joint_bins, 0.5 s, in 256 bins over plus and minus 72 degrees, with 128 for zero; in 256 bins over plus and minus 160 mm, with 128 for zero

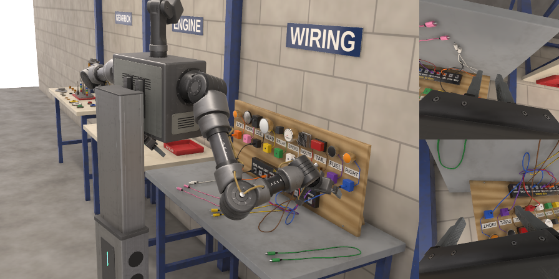R joints -18 37 33 115 -58 -20 52, 450 -473 232, 80 22 -57, -27 96 0, 110. L joints 19 84 -84 110 20 -14 70, 382 488 137, 68 -18 -71, 26 97 0, 30. Torso joints 936. Base. Camera -880 -1442 865, 61 75 -27, 78 -63 3

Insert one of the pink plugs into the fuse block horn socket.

129 128 127 128 128 128 128 255 128 128 128 128 128 128 128 69 128 90 123 157
